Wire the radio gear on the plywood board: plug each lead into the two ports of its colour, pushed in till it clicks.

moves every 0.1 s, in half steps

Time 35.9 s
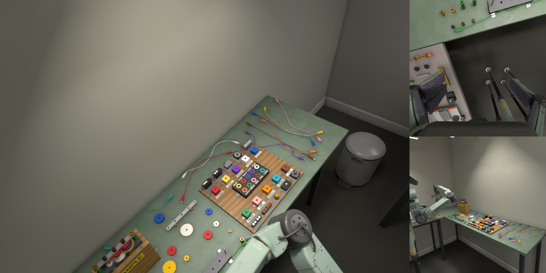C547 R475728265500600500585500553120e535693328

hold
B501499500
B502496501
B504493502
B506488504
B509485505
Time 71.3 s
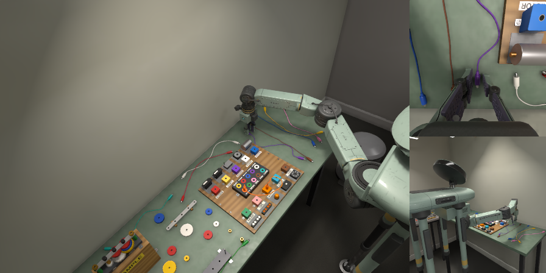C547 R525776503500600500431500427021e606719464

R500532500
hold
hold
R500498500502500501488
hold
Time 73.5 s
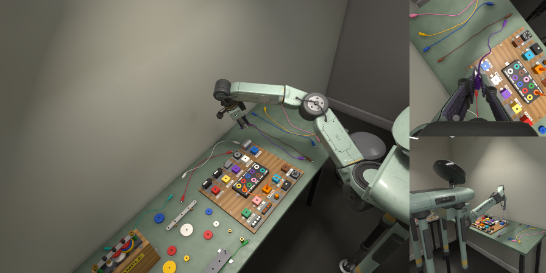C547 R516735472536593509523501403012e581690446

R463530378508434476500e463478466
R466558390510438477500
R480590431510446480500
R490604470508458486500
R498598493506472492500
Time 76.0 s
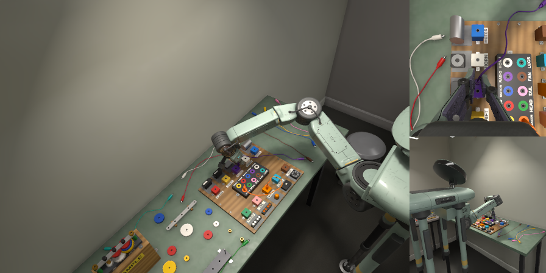C547 R507767446527592527572500431012e578698448

hold
R498500499498500503500
R502496501
R502490501499500502494
R498474499500500500494
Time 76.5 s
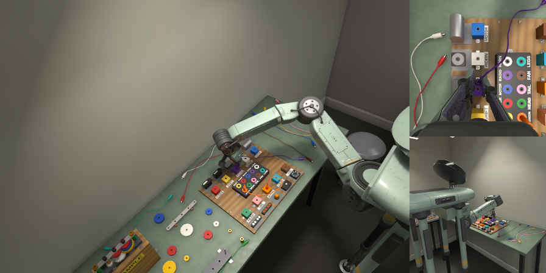C547 R507765446524594526572500431012e580697449

R495464494500500500494
R485470483
R480486480
R484496485
hold
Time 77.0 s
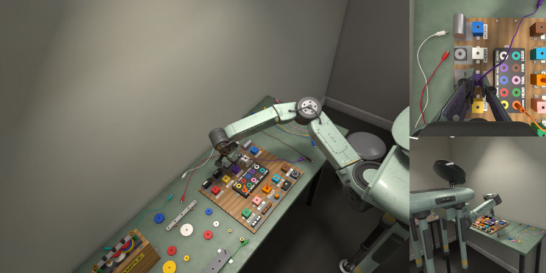C547 R503760443524594526572500431011e577695447

R500500500499500502500
hold
hold
R498508499506500492500
R497516498511500486500
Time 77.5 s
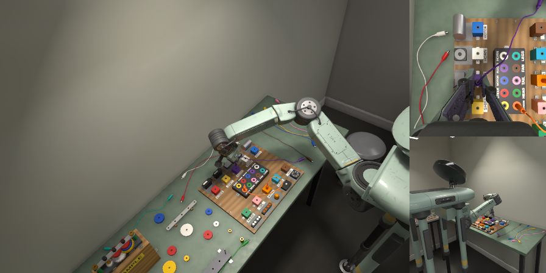C547 R503761443527592527572500431011e576696447

R495522496509500489500
R498522499
R502516501
R500512500
R500510500
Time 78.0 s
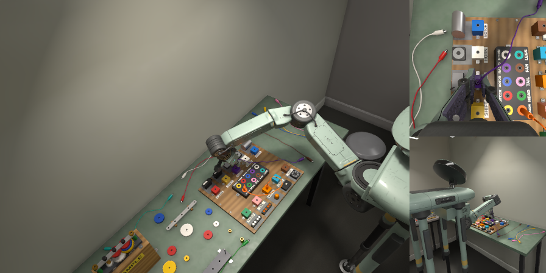C547 R503765442530591530572499431011e572698445

R500512500
R500514500
R502518501500500500500
R502520501
R502524501
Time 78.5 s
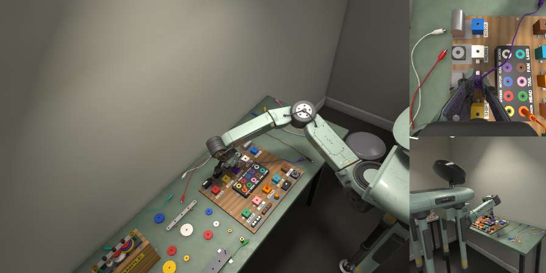C547 R503766442529591530572500431011e572698445

R502526501
R503528502
hold
hold
R502512501
R500504500498500499510
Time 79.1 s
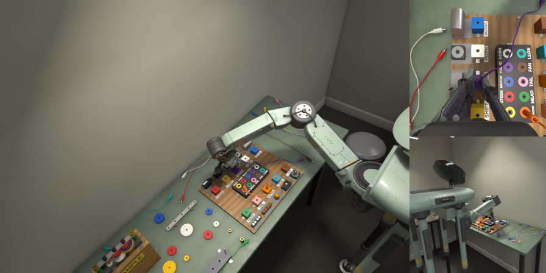C547 R503767442529591531572500431011e572699446

R500502500498500499506
hold
hold
R500494500
R500466500500504500500
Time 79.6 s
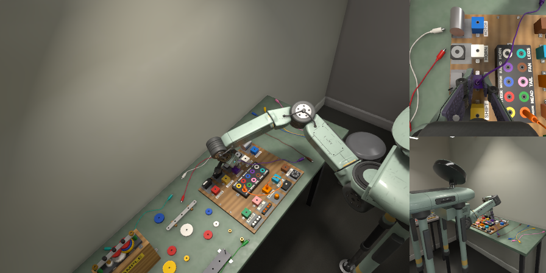C547 R503767442530591530572499431017e572699446

R500430500499512502506
R501398498498540503500
R506386499495570506500
R520394500495584509500
R542410502497588510500
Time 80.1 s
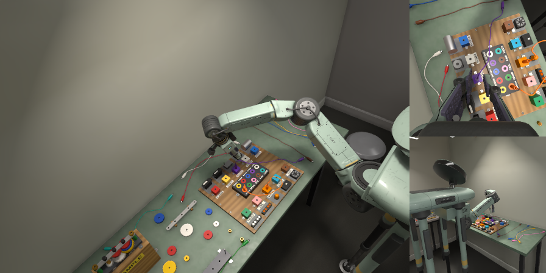C547 R504744442535593514538500407023e573690442

R568438504498590509500e572472521
R584468506498590509500e598496543
R592490508500590510500e615514554
R592498508503590510500e623518547
R588500507504588508500e624520536
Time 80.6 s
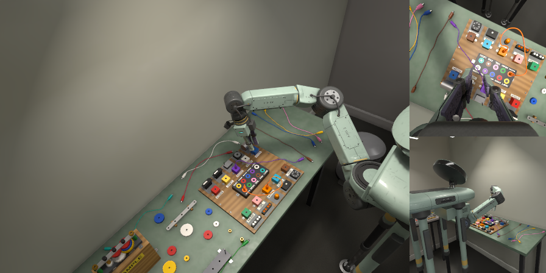C547 R525735444525596489460500408023e599689451

R589502509505590506500e630518525
R587502509507590508500e629520514
R588502507508592506500e630524505
R587500509509590505500e626518491
R588502510509588502500e619516481
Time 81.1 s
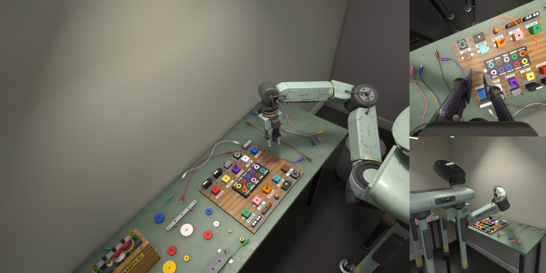C547 R547735446506598483406500465023e632693454

R590502511510588500500e617512469
R593504511511590499500e614504457
R591510510511588496500e603510456
R588526510509590495500e593526461
R571554509508588493500e576532468
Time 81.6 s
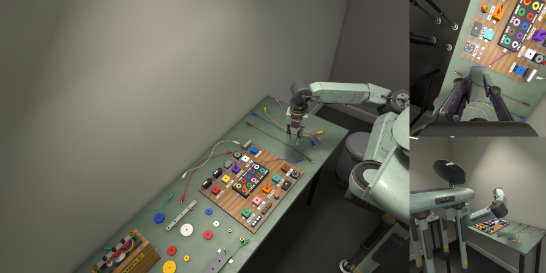C547 R571737448496600492410500543023e660697444

R552580508508588493500e558512464
R529598502507582491500e531494473
R512600501506574492500e509502495
R502586501504548495500e497532518
R500564500501522498500e498538519
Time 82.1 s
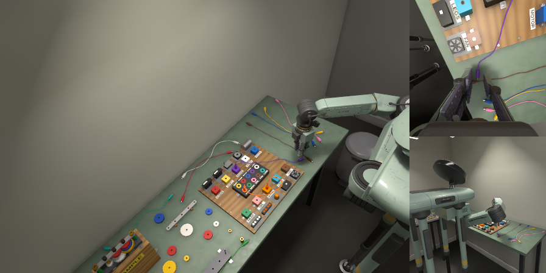C547 R578760449500600500455500589023e668701440

R500536500
hold
hold
hold
R511532506501500498497
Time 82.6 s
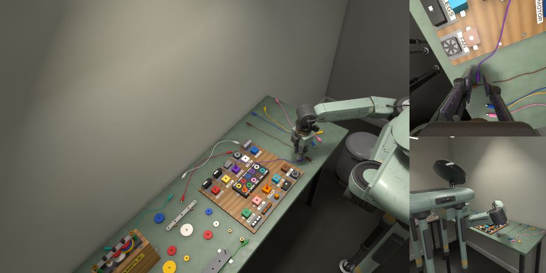C547 R578765450500600500457500590023e668704442

R520564510501498498497
R518574509
R509558505
R501532498500500500500
hold
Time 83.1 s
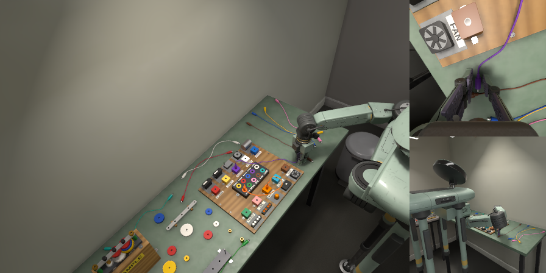C547 R581779451501600500457500590020e670710442

R500500500
R500500500500500500489
hold
hold
hold
hold
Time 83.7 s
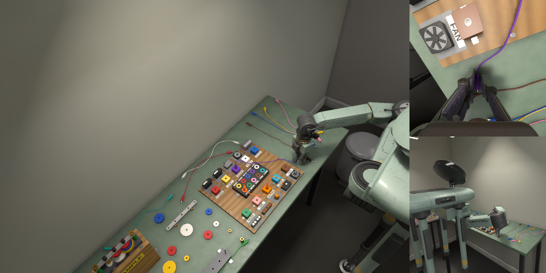C547 R581779451501600500457500590012e670710442

hold
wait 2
R499462502500498500500
R499422502499490502500e506482489
R497388500495470509500e511488486
R494374498489448514500e511502493
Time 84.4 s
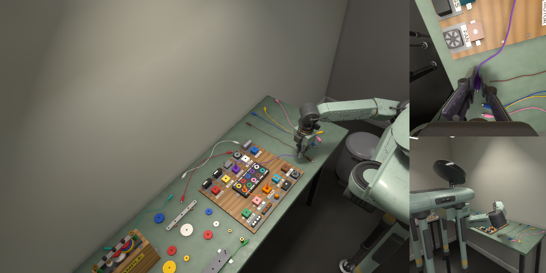C547 R580762451497600498445500583012e671707440

R494364498485434516500e498510506
R488364493482424517500
R461394475479420514500e447494540
R428428452476414512500e417478552
R401464431473412509500e382488568
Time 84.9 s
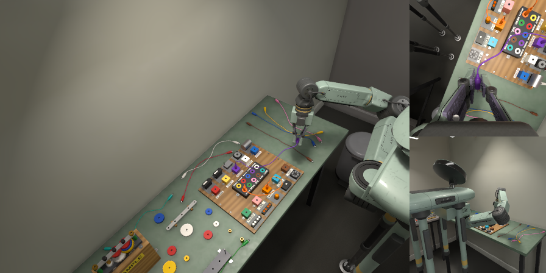C547 R570735444493597476404500529012e662706447

R389488424471412505500
R383500419472412501500
R386508422472416496500e323496545
R397530428475420493500e328502526
R409558435476424492500e339504509
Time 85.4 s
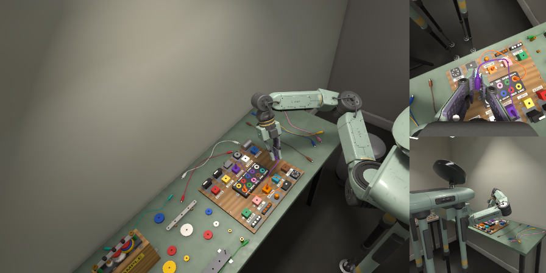C547 R542738425522588457410501456012e620706461

R441592459482434491500e379512500
R473606482486444492500e423518498
R495596496491466495500e463522502
R500570500496486499500e486502499
R502540501500496500500e500490497
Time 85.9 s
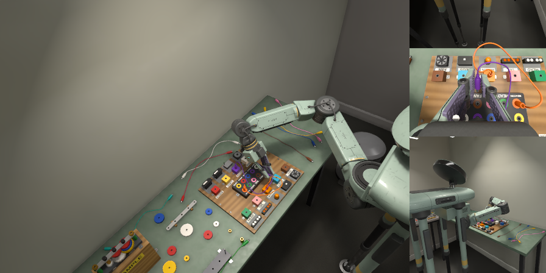C547 R537760421542582460431500428012e601710461

hold
hold
hold
R500520500502500504500
R500540500504500505500
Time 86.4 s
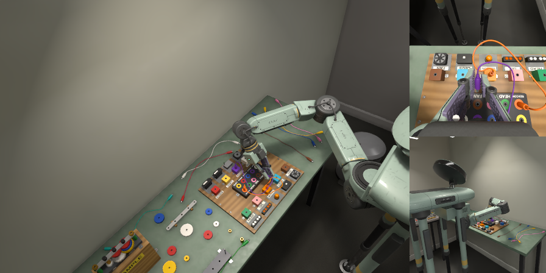C547 R537764421540583461431500428012e601709461

R501546498505502506500
R500536500
R498520503503500502500
R492504507
R491492508503500502500
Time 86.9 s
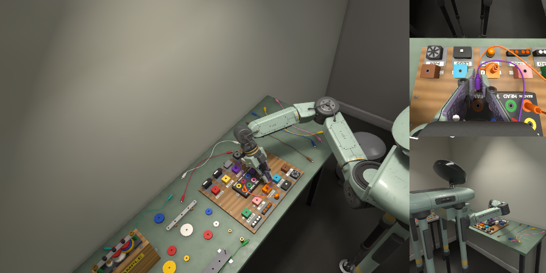C547 R536769422539584463431500428012e602712461

R491488508505500506500
R490486510508500509500
R490490510510500510500
R491492508511500511500
R492496507513500513500
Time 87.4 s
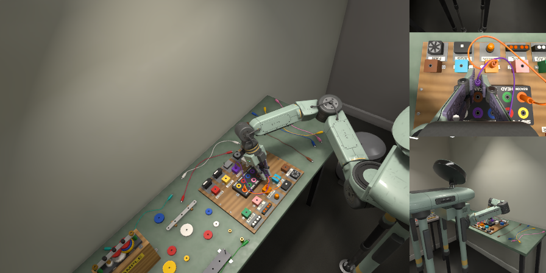C547 R534767423531590470431500428012e603709461

R495498504512500514500
R496498505511500511500
hold
hold
R501496498
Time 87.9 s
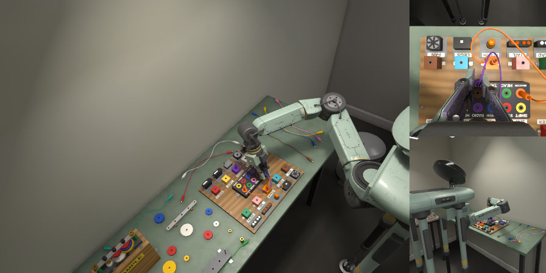C547 R534767424526593475431500428012e606706460

R502488497499500502494
R502460497499500502494
R498432503500500500494
R478418521
R459428539502500501500
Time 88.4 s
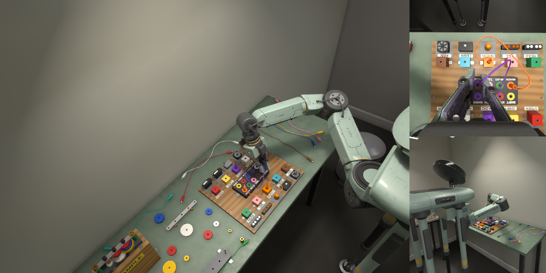C547 R531753426525594475431500428011e606701458

R446476550
R446522550
R464552533
R486558515
R499540502
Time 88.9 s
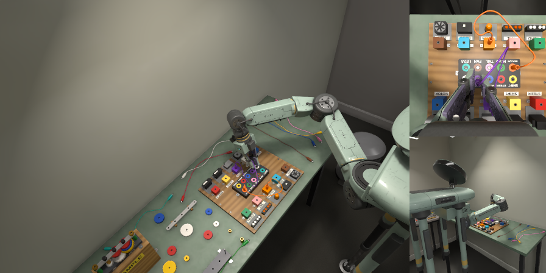C547 R523759435525594476431500428011e597704458

hold
R500502500
hold
hold
R500508500502500501500
R500518500503500502500
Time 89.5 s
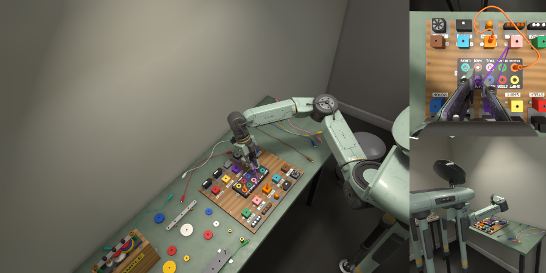C547 R523761435524594476431500428011e598705459

R500522500
R500522500502500501500
R500516500
R500512500
R500510500
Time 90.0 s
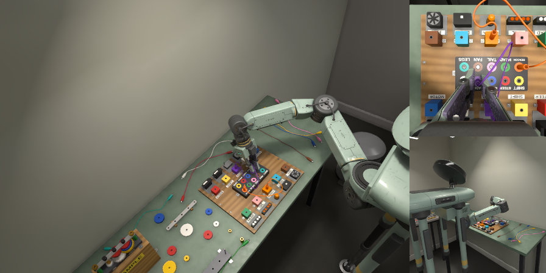C547 R523765435523595477431500428011e598707459

R500512500
R500514500
R500516500
R500520500
R502522501
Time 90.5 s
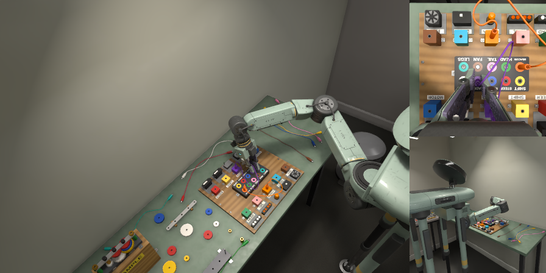C547 R523767435523595478431500428011e598708460

R503526500
R503526500
R501522498
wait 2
R502512501
R502504501500500497510
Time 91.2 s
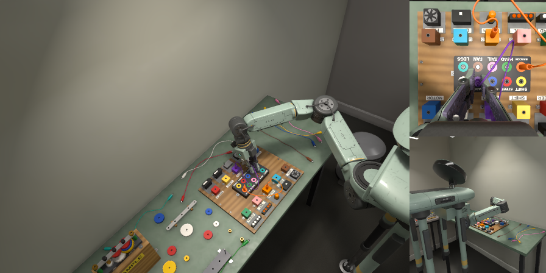C547 R523768435523595478431500428011e598708460

R502502501501500498506
R502502501500500500500
hold
R498494499
R498462499500502500500
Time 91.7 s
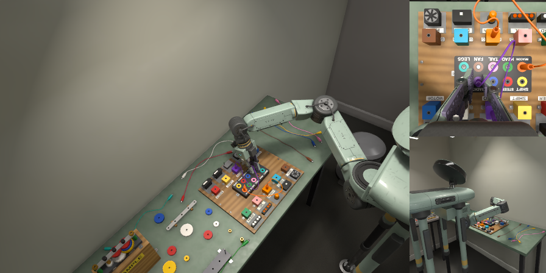C547 R523768435523595477431500428017e598708460

R500424500502508501506
R502386501503522502500
R506374505505538504500
R534386521505548504500e562448485
R568412543508554503500e594476497
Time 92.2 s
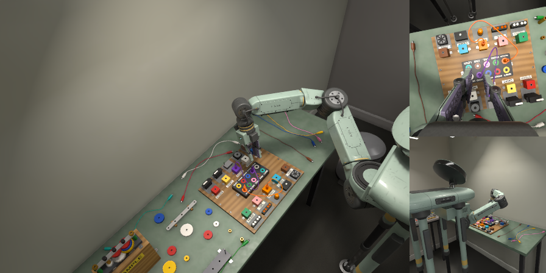C547 R525742436515596476416500446023e605695456

R596450562508558503500e625490498
R612480571509562502500e641490488
R619498575507564501500e642512486
R618502576508564499500e633522479
R621502579508568499500e627514464
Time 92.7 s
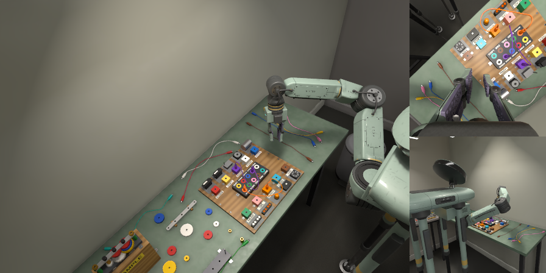C547 R553735454500598479400500499023e640696453

R618500576510566497500e615504453
R618500573511566496500e599520460
R616500575509566495500e587520459
R620502577511568493500e580506448
R620500577509566492500
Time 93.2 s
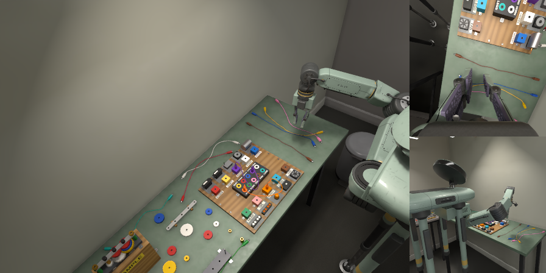C547 R583735474493599490417500556023e666699441

R618502573509562492500
R615512574506560492500e545506461
R599544562506556492500e538524477
R581580552505556491500
R545606530505548491500e526538492
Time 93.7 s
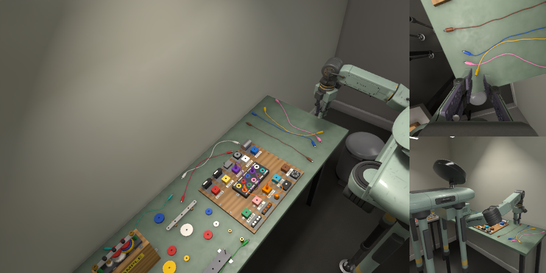C547 R610743491497600498457500590023e678701432

R517612511503540492500e518546503
R502598501501524496500e512544507
R500574500501512498500e508534506
R498538499
R498514499
